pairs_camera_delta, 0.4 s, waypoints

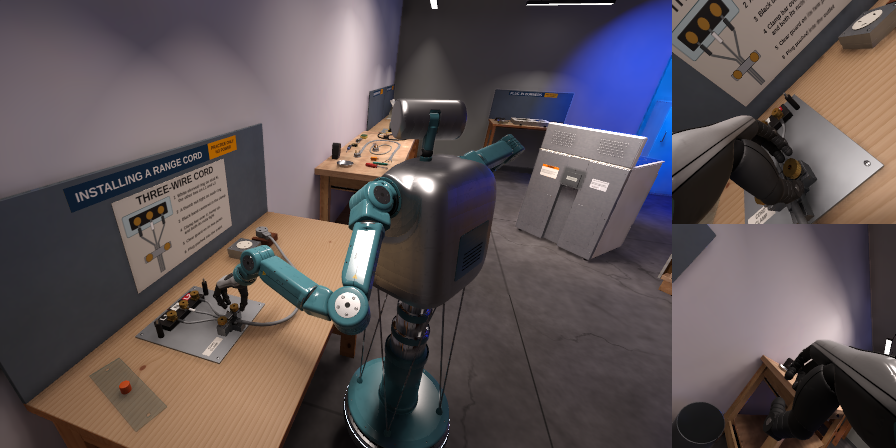R 417 -147 1656, -47 46 75, -37 -88 30, 18, tips 17 23 106, 17 70 108, 6 44 75. L -308 244 964, -4 89 45, 95 16 -25, 37, tips 15 -21 124, 24 -72 125, 6 -73 126. Base. Camera 723, 4 -89 -45

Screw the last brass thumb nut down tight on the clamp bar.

R: position x=+0 y=+0 z=-1 grip=+1 thumb thumb_x=+0 thumb_y=+0 thumb_z=+0 index index_x=-1 index_y=+1 index_z=+0 middle middle_x=+0 middle_y=+0 middle_z=+0 | L: position x=+0 y=+2 z=+1 rotation rx=+0.5 ry=-15.1 rz=-7.5 grip=-4 thumb thumb_x=+0 thumb_y=-2 thumb_z=+0 index index_x=+0 index_y=+2 index_z=+0 middle middle_x=+0 middle_y=+1 middle_z=+0 | base forward=+0 left=+0 turn_left=+0.0
